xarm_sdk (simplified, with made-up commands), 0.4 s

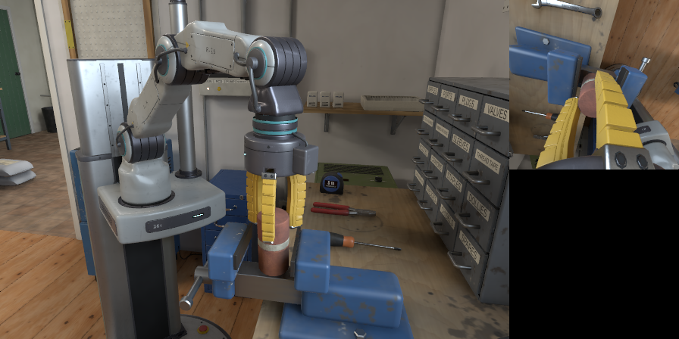R 593 45 163, 0 0 -100, -27 -96 0, 47. Camera 990 -249 417, -80 52 -31, 55 84 0
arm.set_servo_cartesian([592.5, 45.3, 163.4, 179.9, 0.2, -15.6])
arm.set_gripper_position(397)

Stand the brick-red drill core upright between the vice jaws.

arm.set_servo_cartesian([591.1, 45.8, 156.4, 179.8, 0.3, -15.6])
arm.set_gripper_position(575)
